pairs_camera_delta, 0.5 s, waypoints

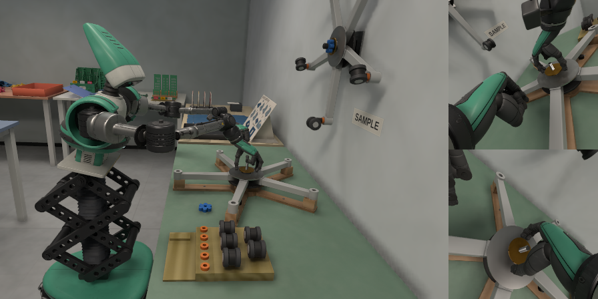R 98 79 1343, -7 95 31, 100 5 5, 71, tips 15 4 125, 24 89 126, 6 90 125, -10 42 59, -22 40 54. L 83 -9 1480, 19 98 3, -74 13 66, 0, tips 21 -44 80, 18 -48 125, 6 -44 74, -10 -40 66, -22 -39 60. Base. Camera 590, 6 -95 -31

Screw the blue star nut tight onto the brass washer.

R: position x=+1 y=-9 z=-3 grip=+1 thumb thumb_x=+0 thumb_y=+0 thumb_z=+0 index index_x=+0 index_y=+1 index_z=+0 middle middle_x=+0 middle_y=+1 middle_z=+0 ring ring_x=+0 ring_y=-1 ring_z=+5 little little_x=+1 little_y=-1 little_z=+5 | L: position x=+0 y=+0 z=+0 thumb thumb_x=-1 thumb_y=-1 thumb_z=+0 index index_x=+0 index_y=+0 index_z=+0 middle middle_x=+1 middle_y=+0 middle_z=+0 ring ring_x=+0 ring_y=+0 ring_z=+0 little little_x=+0 little_y=+1 little_z=+0
